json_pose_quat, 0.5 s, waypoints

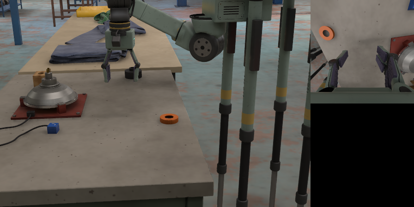R 552 218 132, 1 -1 -100, 98 -20 1, 78. Base. Camera 584 1474 484, -10 -94 -33, -99 11 -2
{"arm": {"position": [0.552, 0.218, 0.132], "rotation": [0.005, 0.773, 0.634, 0.001], "gripper": 0.078}, "base": [0.000, 0.000, 0.000]}

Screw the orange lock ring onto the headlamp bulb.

{"arm": {"position": [0.411, 0.290, 0.054], "rotation": [0.000, 0.560, 0.828, 0.002]}}
